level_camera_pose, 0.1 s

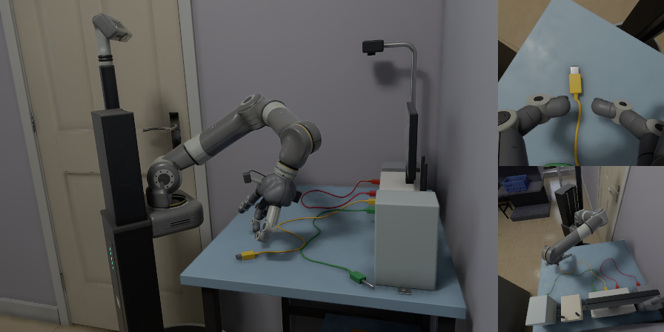R -7 444 1035, -46 89 -3, -15 -4 99, 26, tips 0 -26 158, 30 125 157, 0 23 160, -30 125 157. Camera 505, -1 24 97, 100 6 0
R498611509454589497485496599026t500500500i500500500m500500500r500500500

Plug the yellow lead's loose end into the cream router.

R497611508454589499490496599025r500500499
